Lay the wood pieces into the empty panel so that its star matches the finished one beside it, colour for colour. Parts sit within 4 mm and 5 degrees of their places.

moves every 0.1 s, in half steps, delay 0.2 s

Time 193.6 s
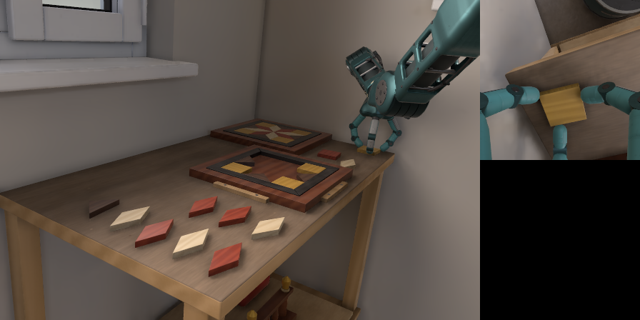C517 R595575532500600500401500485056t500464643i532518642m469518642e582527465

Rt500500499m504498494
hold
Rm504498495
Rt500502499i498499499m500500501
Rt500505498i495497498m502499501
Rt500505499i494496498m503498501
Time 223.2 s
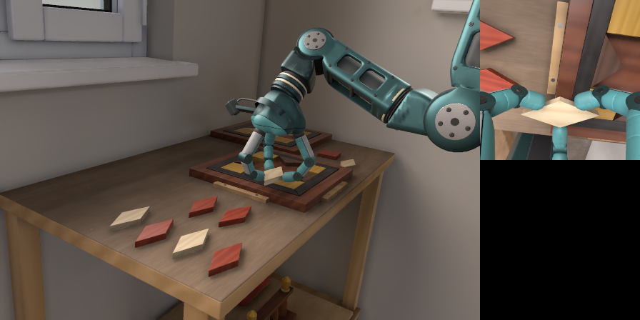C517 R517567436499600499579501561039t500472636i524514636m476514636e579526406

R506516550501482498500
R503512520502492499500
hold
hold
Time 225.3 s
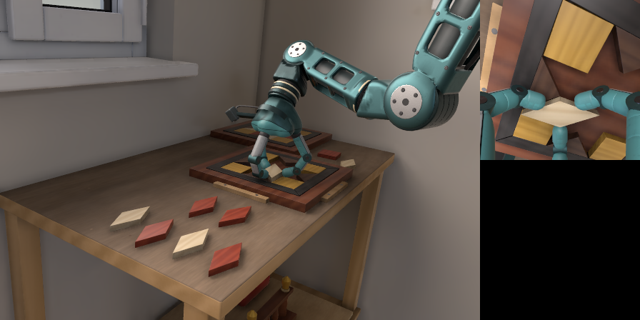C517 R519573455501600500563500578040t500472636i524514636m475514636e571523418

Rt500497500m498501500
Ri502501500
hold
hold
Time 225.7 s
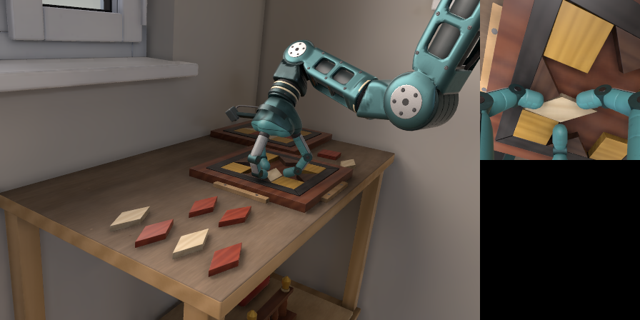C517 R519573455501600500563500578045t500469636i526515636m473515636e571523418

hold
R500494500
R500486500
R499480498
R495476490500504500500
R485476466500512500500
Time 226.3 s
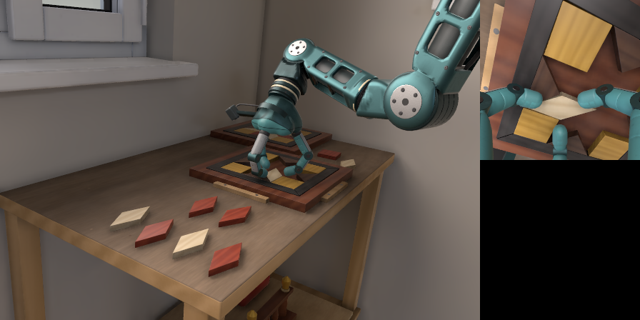C517 R519572455501600500563500578047t500468636i528516636m473516636e571523419

R474480438500520500500
R462486410502526501500
R454492393502532501500
R453498384499534502500
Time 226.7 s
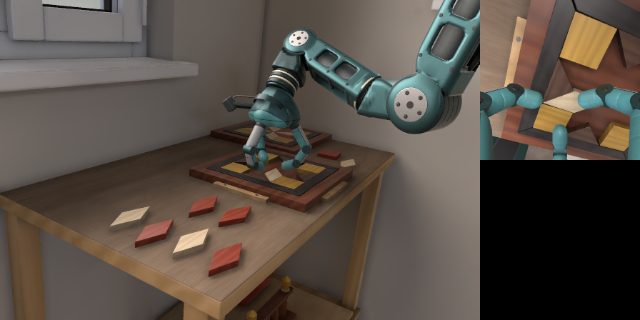C517 R516567449501600500569500572047t500468636i528516636m473516636e572524415

R452504386499534502500
R456512393499532502500
R461518405499530502500
R473522434499522502500
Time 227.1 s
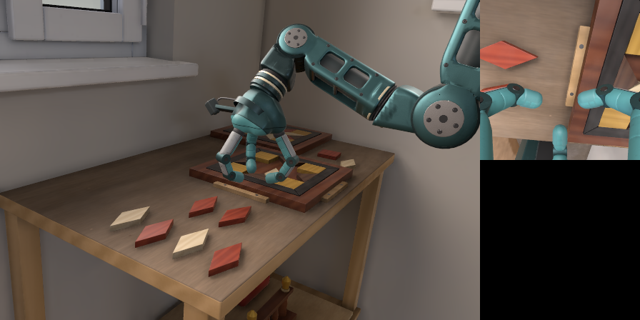C517 R507566426501600501584499555047t500468636i528516636m473516636e577526405

R485522464499512502500
R494514486
hold
hold
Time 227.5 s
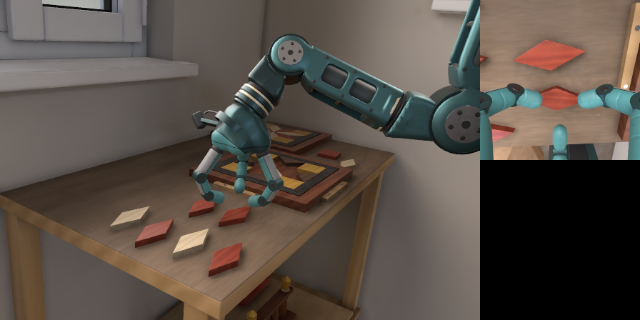C517 R501570411500600501591499541047t500468636i528516636m473516636e579526402

hold
R500510500498502499500
R500520500
R500526500
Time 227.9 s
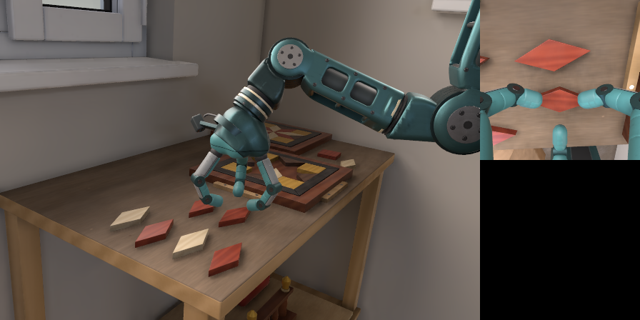C517 R501571411500600500591500540047t500468636i528516636m473516636e579526402

R499524502
R502520501
R502516501
hold
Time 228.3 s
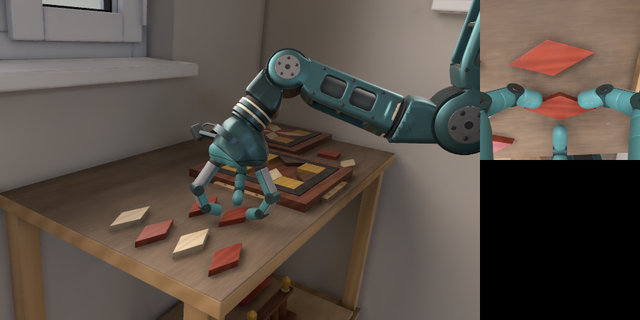C517 R501576411500600500592500540047t500468636i528516636m473516636e580526402

hold
R500500500
hold
Rt500502500i498499500m502499500
Rt500507500i493496500m507496500
Rt500499500i499499500m501499500
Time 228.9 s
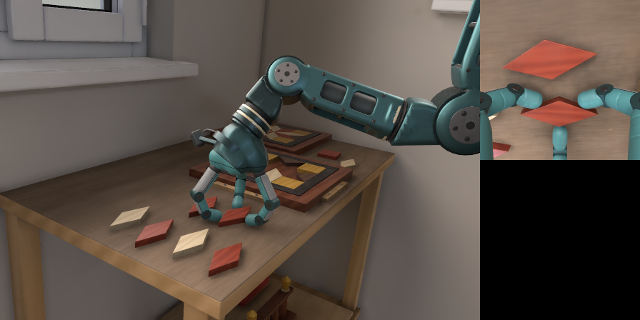C517 R501578411500600500592500540047t500468636i528516636m473516636e580526401

Rt500501499i497498499m503498499
Rt500500499
Rt500503499i497498499m503498499
hold
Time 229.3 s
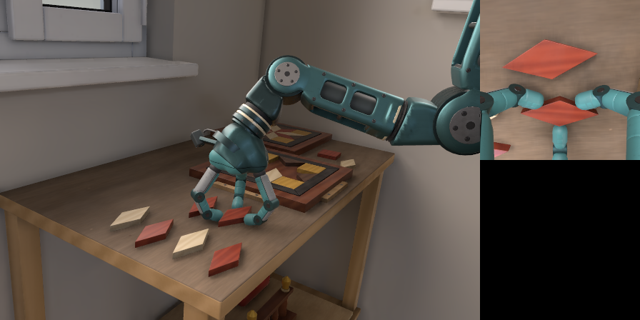C517 R501578411500600500592500540041t500470636i524514636m475514636e580526401

hold
hold
R500496500
R500490500
R499480502
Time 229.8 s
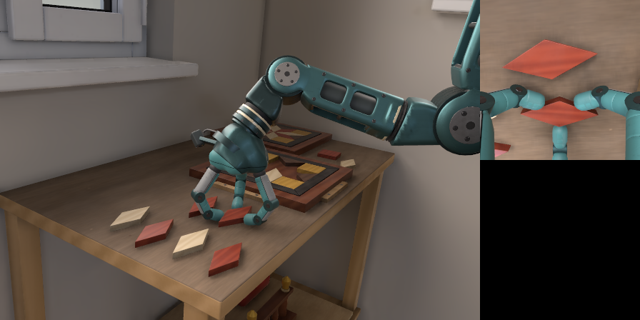C517 R501578411500600500592500540039t500471636i524514636m476514636e580526401

R500472506
R507464533500508500500
R516460567500514500500
R523466600500520500500
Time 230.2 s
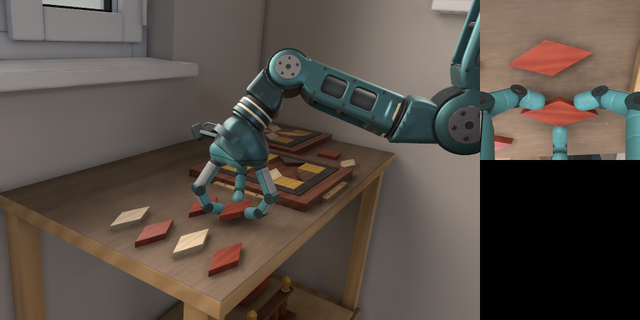C517 R501574411500600500592500540039t500472636i523514636m475514637e580526402

R528476619500524500500
R529488629500526500500
R531496630501526498500
R529504623502522499500
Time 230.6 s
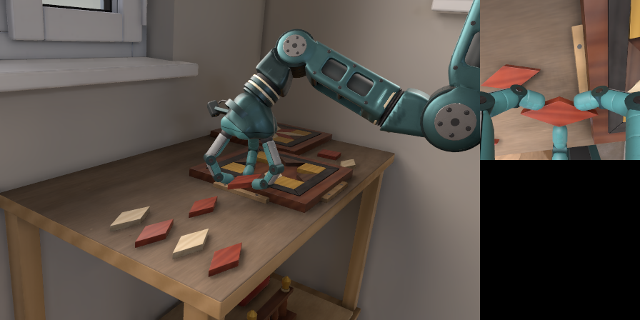C517 R505567430500600499596501527039t500472636i523514636m475514637e578526404

R526512610502518499500
R519518576502512501500
R510518545502508501500
R503510518
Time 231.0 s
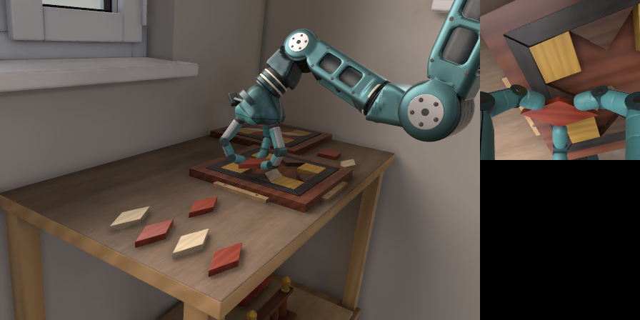C517 R511568455500600499599500511039t500472636i523514636m475514637e574525412

R501504504
hold
hold
R500502500499496498500
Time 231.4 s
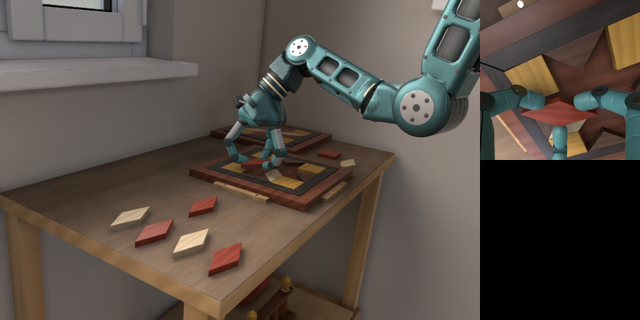C517 R512570461499600500600501508039t500472636i523514636m475514637e573524414

R501504498499494498500
R501506498
R501510498
R500510500
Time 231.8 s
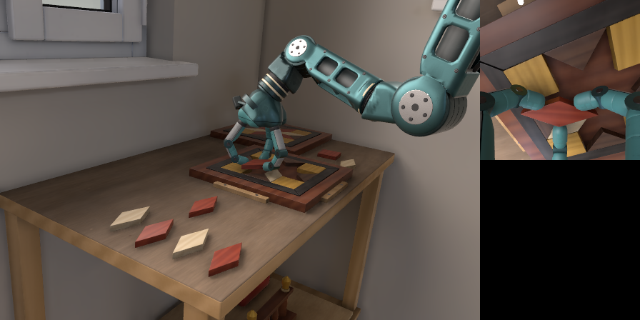C517 R512571461501600499599499510039t500472636i523514636m475514637e573524415

hold
R500504500t500501500i498500499m503498498
hold
R500502500i498500499
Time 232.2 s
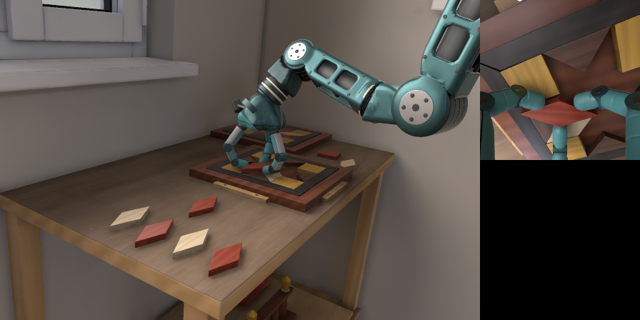C517 R512572461501600499599499510039t500472636i523514636m475514637e573524414

hold
hold
hold
R500500500502498501500
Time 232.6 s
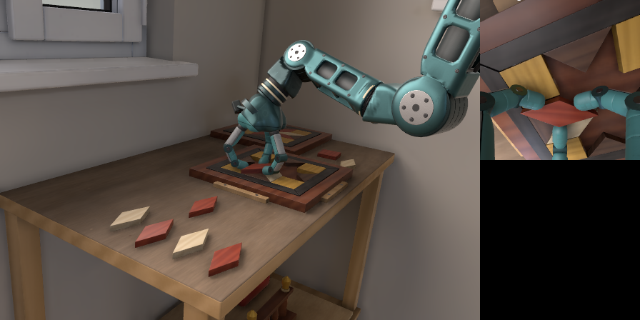C517 R512573461501600499599499510039t500472636i523514636m476514636e573524414

hold
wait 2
Ri499500500m501499500
Rt500500499m501500500
Rt500499500i501501500m499500500
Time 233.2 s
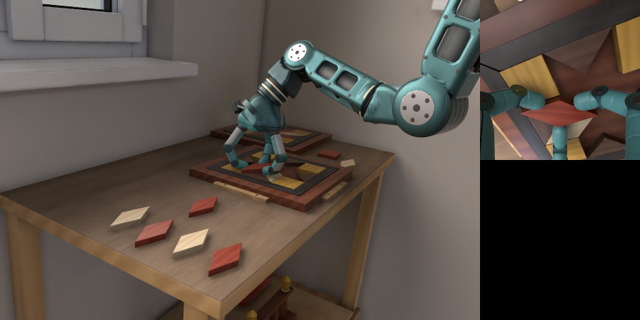C517 R512573461500600500599500511039t500472636i523514636m476514636e573524414

Rt500498500i502501500m499501500
Rt500497501i503502500m498501500
Rt500497500i503502500m498501500
Rm498501500
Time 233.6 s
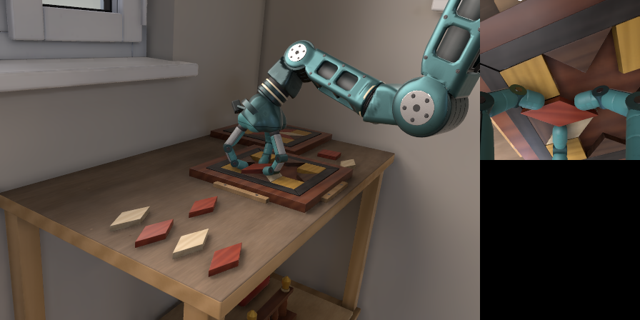C517 R512573461500600500599500511041t500471636i524514636m475515636e573524414

hold
hold
hold
R502494501
R500488500
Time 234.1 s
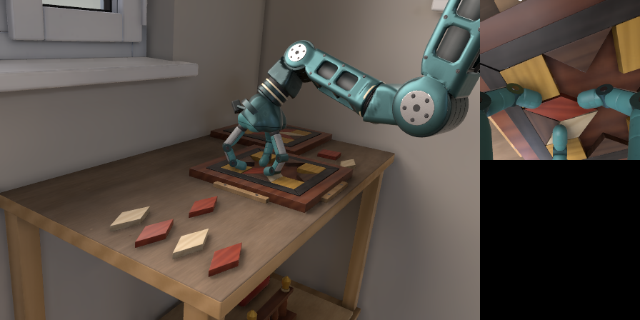C517 R512573461500600500599500511047t500468636i527516636m473516637e573524414

R497480497501498498500
R491478489501492498500
R472478469498474499500
R450482444498456501500
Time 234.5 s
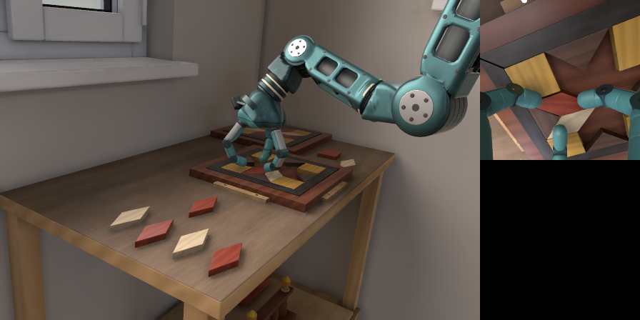C517 R512570460501600501599499512047t500468636i527516636m473516637e573524414

R431486422500438500500
R421490408500430500500
R414492402498426499500
R412496401498426501500
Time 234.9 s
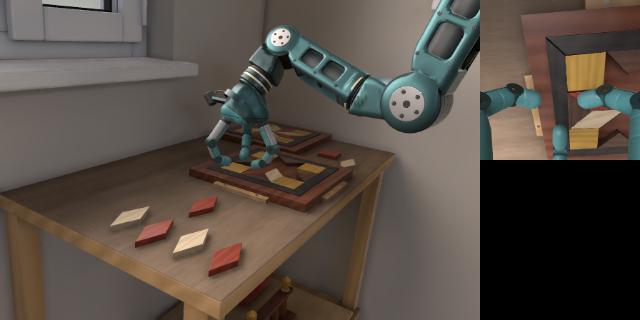C517 R501567448501600501589499545047t500468636i527516636m473516637e568523415

R412500401498428501500
R414502402498430501500
R414504402498432501500
R413506404498434501500
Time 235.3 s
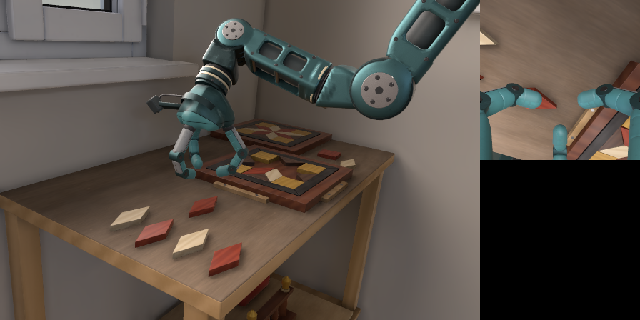C517 R483566427501600501555499584047t500468636i527516636m473516637e554519415

R418512409499440502500
R428516419499446502500
R450518442500462500500
R472516467498478499500
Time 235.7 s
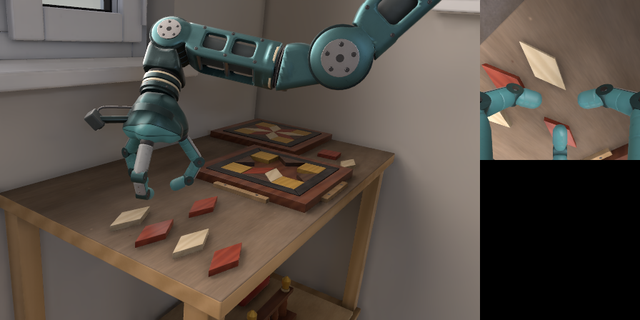C517 R466568408500600501512499599047t500468636i527516636m473516637e535509412

R491512487
hold
R502502501
hold
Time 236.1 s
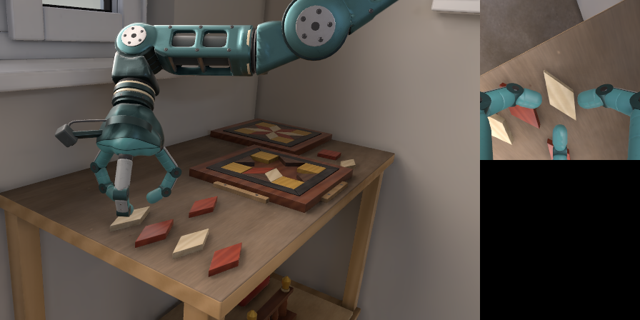C517 R460571401501600500498500600047t500468636i527516636m473516637e523499409

hold
R500510500
R500520500
R500526500
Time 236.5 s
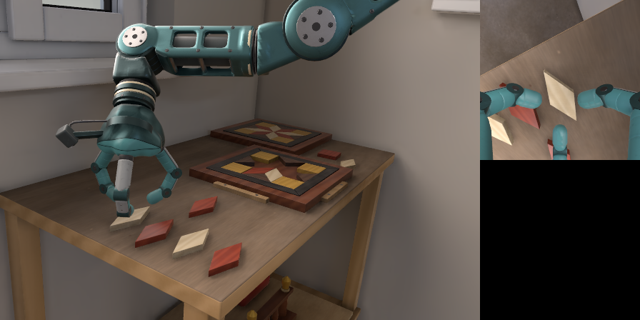C517 R460571401500600500498500600047t500468636i527516636m473516637e524499409

R500524500
R500520500
R500516500
R500508500501500502500
